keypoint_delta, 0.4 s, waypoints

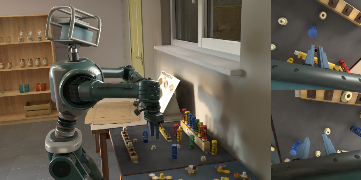R 68 571 1420, 0 100 0, -49 0 87, 36. L 50 572 1600, 0 100 1, -38 -1 92, 10. Base. Camera 670, -1 23 97, 100 5 0

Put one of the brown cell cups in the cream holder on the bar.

R630497442490500495510501503 L408497395496500490504499504 B500500500
